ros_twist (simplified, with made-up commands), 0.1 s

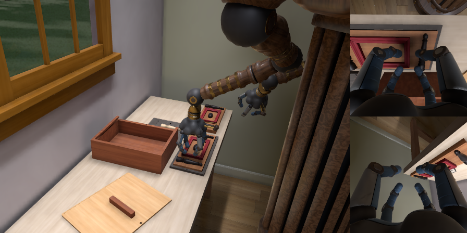R 684 -385 143, 56 -13 -82, 73 54 41, 60, tips 0 -40 179, 40 0 179, 0 40 179, -39 0 179. L 537 76 73, 0 -1 -100, -100 0 0, 56, tips 0 38 179, 37 0 179, 0 -37 179, -37 0 179. Base. Camera -463 712 867, 78 -42 -46, -45 -89 5

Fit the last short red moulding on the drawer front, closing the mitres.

right_twist: {linear: {x: 0.000, y: 0.000, z: 0.000}, angular: {x: 0.00, y: 0.00, z: 0.00}}
right_gripper: {position: 0.060}
right_thumb: {thumb_x: 0.000, thumb_y: 0.000, thumb_z: 0.000}
right_index: {index_x: 0.000, index_y: 0.000, index_z: 0.000}
right_middle: {middle_x: 0.000, middle_y: 0.000, middle_z: 0.000}
right_ring: {ring_x: 0.000, ring_y: 0.000, ring_z: 0.000}
left_twist: {linear: {x: 0.000, y: 0.106, z: 0.165}, angular: {x: -0.14, y: -0.38, z: 0.39}}
left_gripper: {position: 0.070}
left_thumb: {thumb_x: 0.000, thumb_y: 0.000, thumb_z: 0.000}
left_index: {index_x: 0.000, index_y: 0.000, index_z: 0.000}
left_middle: {middle_x: 0.000, middle_y: 0.000, middle_z: 0.000}
left_ring: {ring_x: 0.000, ring_y: 0.000, ring_z: 0.000}
cmd_vel: {linear: {x: 0.000, y: 0.000}, angular: {z: 0.00}}
